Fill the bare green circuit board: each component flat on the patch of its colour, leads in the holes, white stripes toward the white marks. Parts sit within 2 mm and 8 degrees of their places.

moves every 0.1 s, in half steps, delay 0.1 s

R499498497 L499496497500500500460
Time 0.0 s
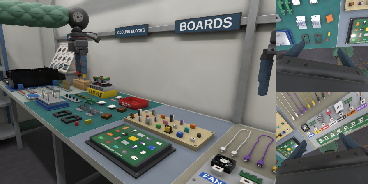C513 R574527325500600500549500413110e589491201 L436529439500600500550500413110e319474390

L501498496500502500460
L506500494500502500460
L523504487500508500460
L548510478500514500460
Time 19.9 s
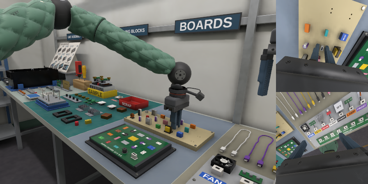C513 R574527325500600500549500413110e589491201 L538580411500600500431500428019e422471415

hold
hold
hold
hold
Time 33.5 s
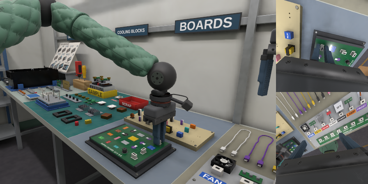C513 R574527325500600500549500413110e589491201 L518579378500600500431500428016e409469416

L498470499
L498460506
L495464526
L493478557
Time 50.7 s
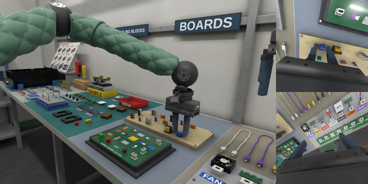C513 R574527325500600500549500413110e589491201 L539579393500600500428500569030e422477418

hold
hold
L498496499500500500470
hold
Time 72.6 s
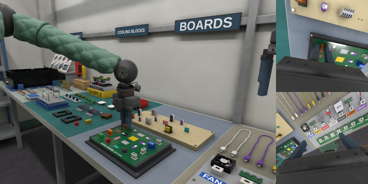C513 R574527325500600500549500413110e589491201 L488579407500600500572500431017e370478417

L501476498500502500500
L506464500500508500500
L520462505500522500500
L542472512500546500500
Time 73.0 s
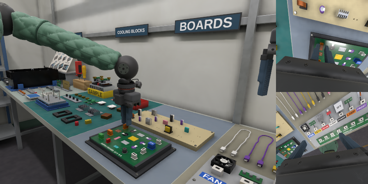C513 R574527325500600500549500413110e589491201 L489574407500600500569500428017e369477416

L563488519500570500500
L581496523500590500500
L588496526502600501500
L591496525500602500500
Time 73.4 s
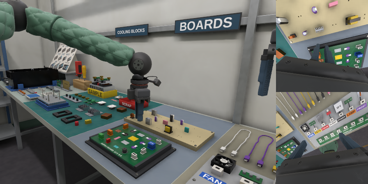C513 R574527325500600500549500413110e589491201 L503572412500600499523500403017e382473417

L589496524501600498500
L586498525501598498500
L580500525501592498500
L562506517501570498500
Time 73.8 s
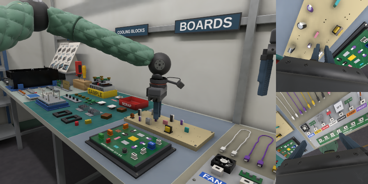C513 R574527325500600500549500413110e589491201 L522572418499600500455500411017e400473418

L539508509501546498500
L518506504501522498500
L504502501e520516505
L499502497
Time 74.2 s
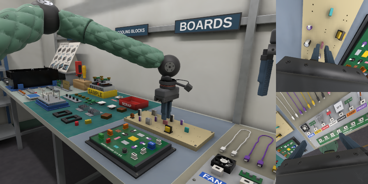C513 R574527325500600500549500413110e589491201 L529574420500600500431500427017e409475418

hold
hold
L499496497
hold
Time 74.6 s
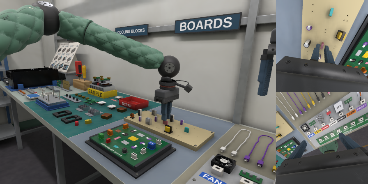C513 R574527325500600500549500413110e589491201 L529575420500600500431500427017e409476419

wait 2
L499502497
L499510497
L499516497
L499516497
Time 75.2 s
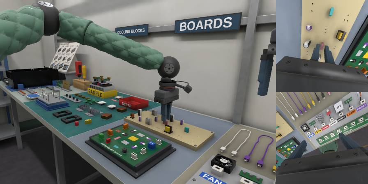C513 R574527325500600500549500413110e589491201 L529576420500600500431500427017e410476419

L499512497
L499506497
hold
hold
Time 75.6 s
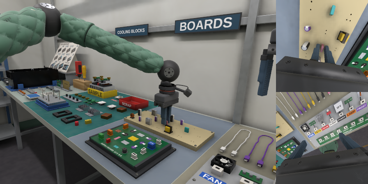C513 R574527325500600500549500413110e589491201 L529580420500600500431500427017e410477419

L498496499502502501483
hold
L499496497500500500500
hold
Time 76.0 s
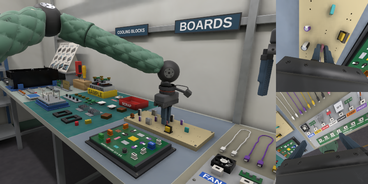C513 R574527325500600500549500413110e589491201 L529580420500600500431500428006e411477419

hold
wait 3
L499488497
L499478497
L496468494500496500500
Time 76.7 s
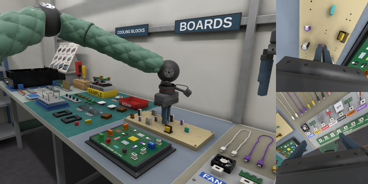C513 R574527325500600500549500413110e589491201 L529579420500600500431500428006e410477419

L489466490500490500500
L465474473500468500500
L439488456500444500500
L417494440500422500500
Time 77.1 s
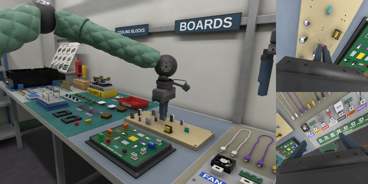C513 R574527325500600500549500413110e589491201 L525574416500600500443500418006e406475419

L404496429499408502500e436492497
L399496425499404502500e431498498
L397498425499402502500
L399498425499402502500
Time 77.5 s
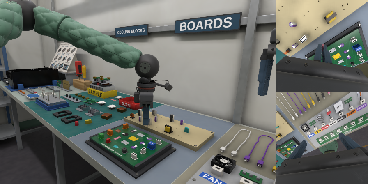C513 R574527325500600500549500413110e589491201 L505574402501600500504500400006e389473418

L397498425499400502500
L412500436499416502500
L429504448499434502500
L458506469499460502500
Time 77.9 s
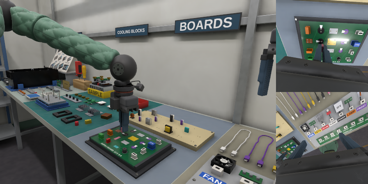C513 R574527325500600500549500413110e589491201 L486574388500600500563500423006e372474415

L481506487500482500500
hold
L499500497
Le513504505
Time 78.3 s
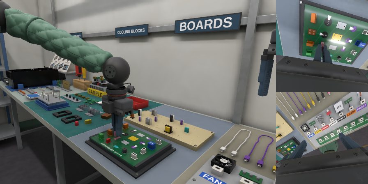C513 R574527325500600500549500413110e589491201 L482576386500600500573500431006e368475415

hold
hold
hold
L499500497
L499504497
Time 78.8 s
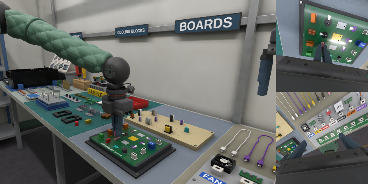C513 R574527325500600500549500413110e589491201 L482576386500600500572500431006e367476415

L499506497
L501506498
L499506497
L499504497
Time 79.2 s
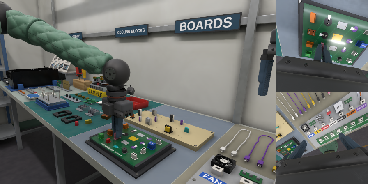C513 R574527325500600500549500413110e589491201 L482578386500600500572500431006e368476416

hold
hold
L499498497500500500510
L499498497500500500508
hold
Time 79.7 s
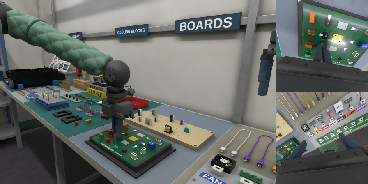C513 R574527325500600500549500413110e589491201 L482578386500600500572500431006e369476416

hold
L498492499
L498484499
L503474499500502500500
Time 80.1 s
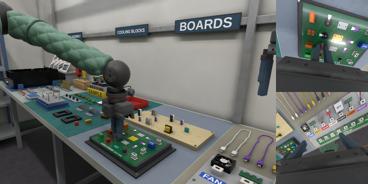C513 R574527325500600500549500413110e589491201 L482578386500600500572500431014e368477416

L511464499500508500500
L530466504500522500500
L559476514500542500500
L586490521500560500503
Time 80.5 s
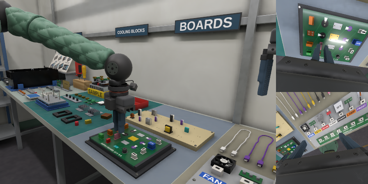C513 R574527325500600500549500413110e589491201 L485572386500600500567500426014e370474415

L609496527500574500500
L616498527500580500500
L618496526501584498500
L617496527501584498500e621510503
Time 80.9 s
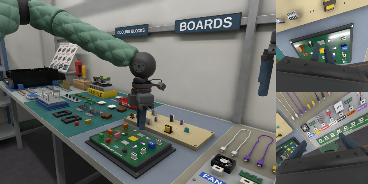C513 R574527325500600500549500413110e589491201 L506572392499600500525500403017e392467415

L619496528501584498500e620520503
L617498529501582498500
L617498527501582498500
L598502523501570498500
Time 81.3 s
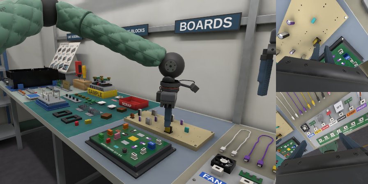C513 R574527325500600500549500413110e589491201 L531572398499600500465499406017e414469415

L571506516501552498500
L540508512501532498500
L516506503
L504504501
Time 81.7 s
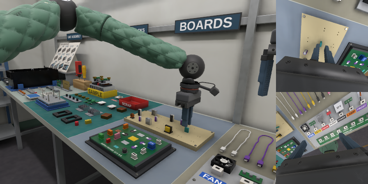C513 R574527325500600500549500413110e589491201 L547574402499600500432499427017e428473414

hold
hold
hold
hold
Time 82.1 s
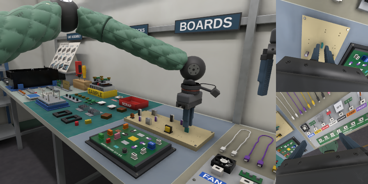C513 R574527325500600500549500413110e589491201 L547575402500600500431500427017e429473415

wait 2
L499504497
L499510497
L499516497
L499516497
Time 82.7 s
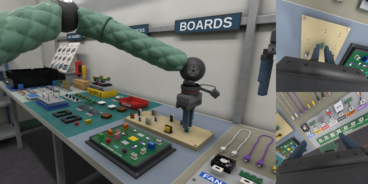C513 R574527325500600500549500413110e589491201 L547576402500600500431500427017e429474415

L499514497
L499508497
L499502497
hold
